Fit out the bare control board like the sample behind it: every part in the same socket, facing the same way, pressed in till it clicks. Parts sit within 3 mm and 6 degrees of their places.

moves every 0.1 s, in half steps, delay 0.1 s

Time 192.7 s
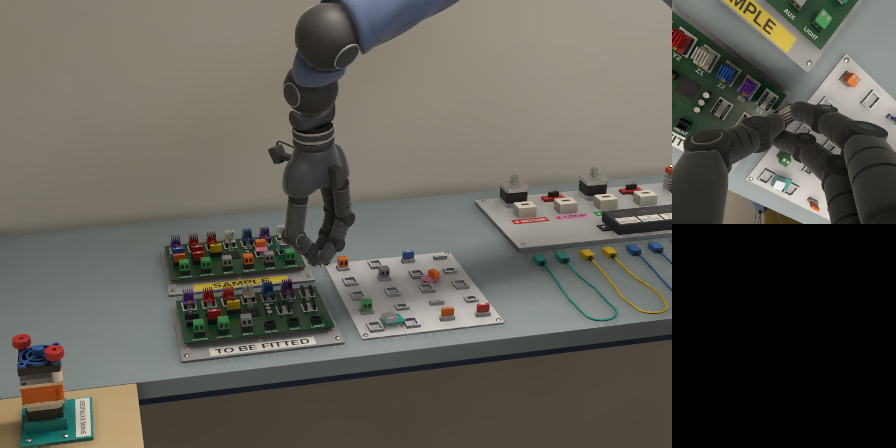C522 R489670637501599512556490582000t500489676i515515678m485498673e585541659

R483522484501454502500e488532512
R491528491501472502500e487530511
R497524495
R500510496500496500500
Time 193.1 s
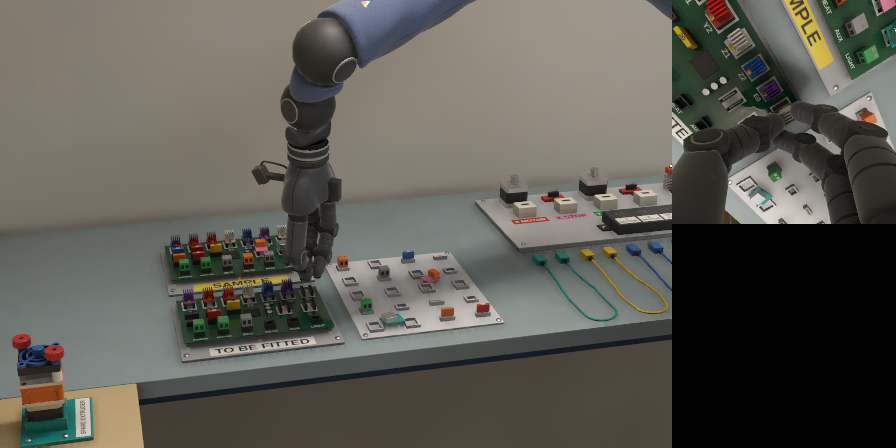C522 R487675635497599512535490593000t500489676i515515678m485498673e583545661

R501502497
hold
hold
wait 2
R501500497498498496500
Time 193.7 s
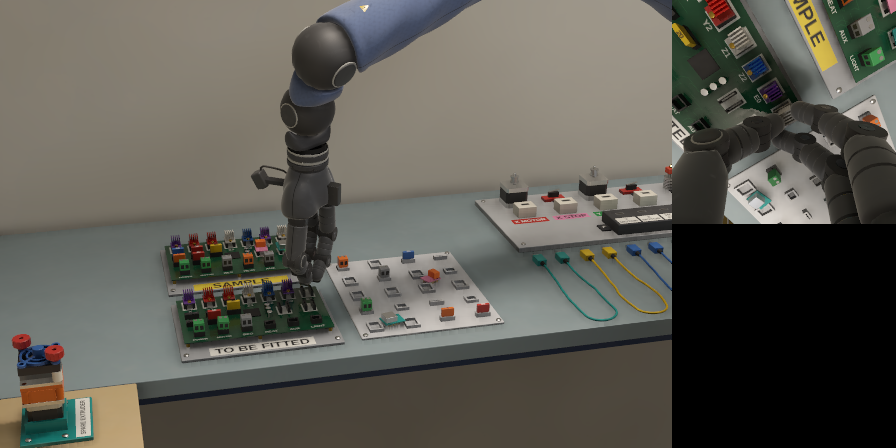C522 R487676635497599512534490593000t500489676i515515678m485498673e583546661

R504502498495496494500
R504504498496496496500
R504504498498498496500
R504504498
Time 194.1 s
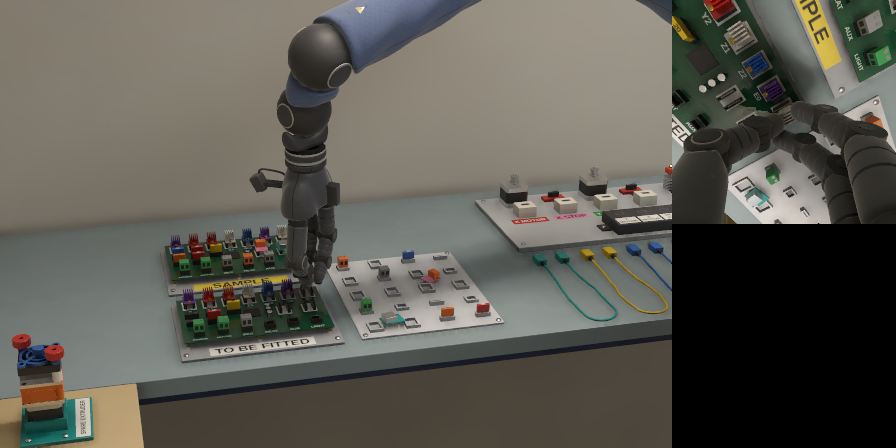C522 R487677635501600509532491594000t500489676i515515678m485498673e582547661

R503506496500500500500
R501510497496500500500t500528484i500469484
R500512500493500499500
hold
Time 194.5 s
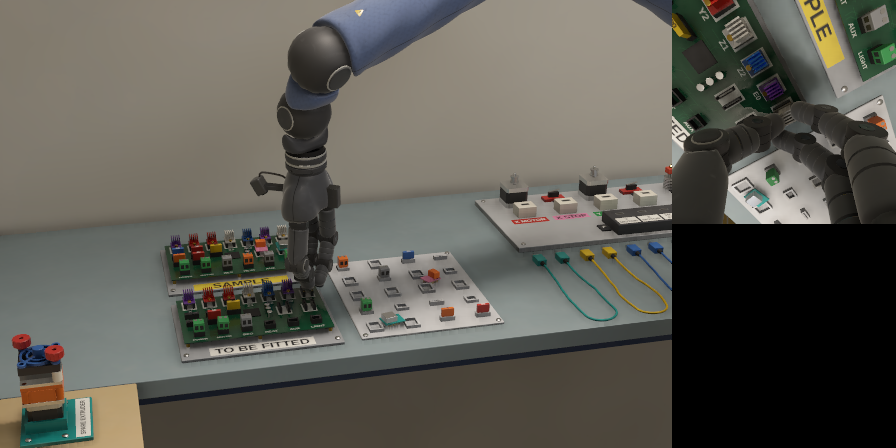C522 R487678635501600506532494595000t500489675i515515678m485498673e582548662

hold
R501508497
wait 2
R501512497497500499500
R501514497495500498500
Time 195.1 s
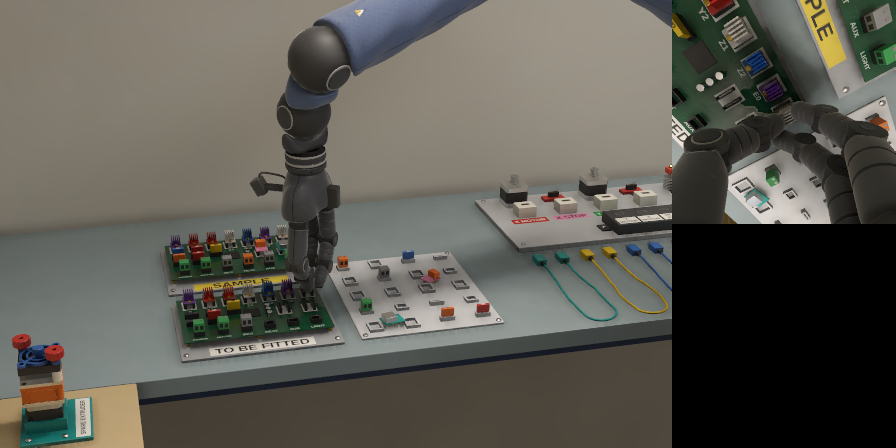C522 R487678635501600505532495595000t500489675i515516678m485498673e583549663

R502518499495500498500
R502520499495500498500
Rt500530483i500472488
hold
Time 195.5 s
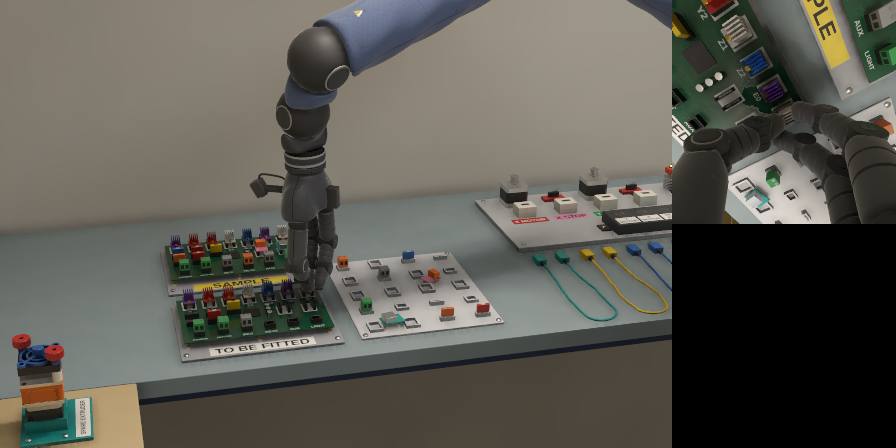C522 R487679635502600502532498595000t500490675i515516678m485498673e583551664

hold
R501504497t500515493i500485495m500494497
R501496497t500499500i500499500m500499500
R501496497t500498500i500501500m500501500
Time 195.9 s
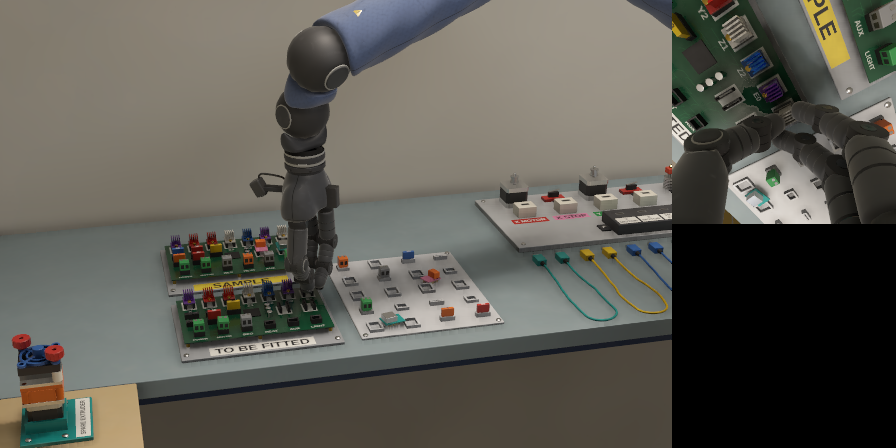C522 R487679635502600502532498595000t500489676i515517678m485499673e583550664

R501494497t500497500i500502500m500503500
R503482496t500497500i500503500m500504500
R504470496t500496500i500505500m500512502
R516460501500496500500t500495500m500514503
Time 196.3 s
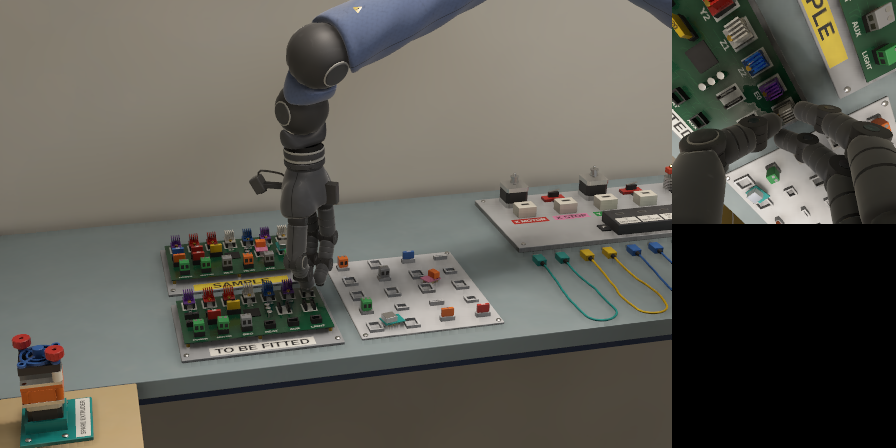C522 R488676635502600502532498595005t500485676i515520678m485503674e584548664

R534460510500490500500t500496501i500501500m500513504
R560468522500482500500t500497501i500497500m500509503
R583480528500476500500
R601488533499470503500m500503501e584472552
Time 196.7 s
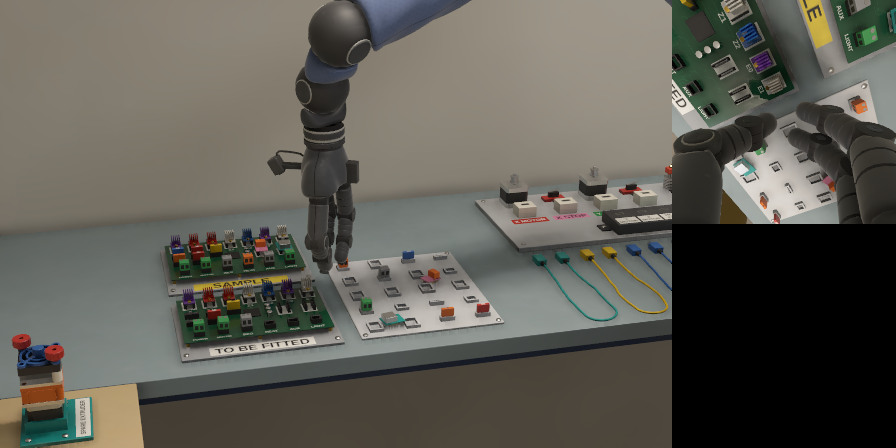C522 R499670639501600502520498598015t500481677i515520678m485516678e595542670

R611492535499466503500t500499500
R613496535498466501500
R611500535500468500500m500501500
R600504531500470500500e587522564
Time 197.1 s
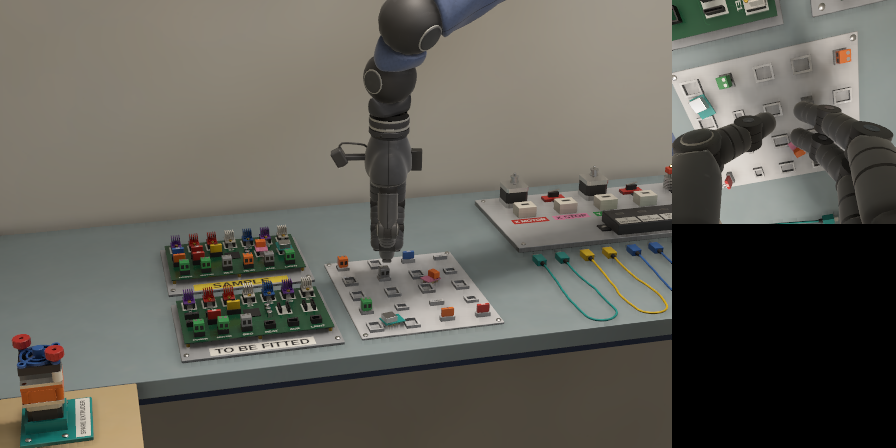C522 R522669647498600502496498600016t500480677i515519678m485518678e616537682

R587510526499474498500e577540565
R561520519499482498500e550552556
R537524511499488498500e527554542
R517522503e508540525
